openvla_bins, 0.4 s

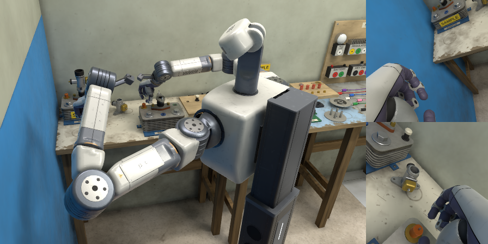R -185 -101 1633, -13 87 48, -57 -46 68, 16, tips 17 25 107, 17 69 108, 7 44 74, -10 40 66, -21 40 59. L -287 8 1101, -3 85 52, 65 41 -64, 7, tips 18 -31 107, 18 -63 108, 6 -43 74, -10 -40 66, -21 -39 60. Base. Camera 879, 3 -86 -52

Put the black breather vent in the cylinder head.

146 89 121 131 126 123 54 128 128 128 128 128 128 128 128 128 128 128 128 128 127 128 128 128 128 128 128 128 19 128 128 128 128 128 128 128 128 128 128 128 128 128 128 128 128 128 128
